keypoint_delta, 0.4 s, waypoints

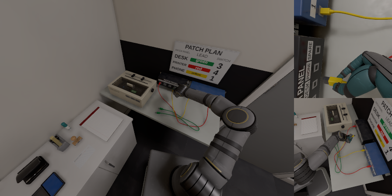R 227 576 603, -22 29 93, 35 91 -20, 1, tips 12 28 104, 13 47 106, 6 37 53. Base. Camera 693, 0 74 67, 100 0 0

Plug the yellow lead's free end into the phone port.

R517566526496445504482439511t502513496i502487494 B500500500
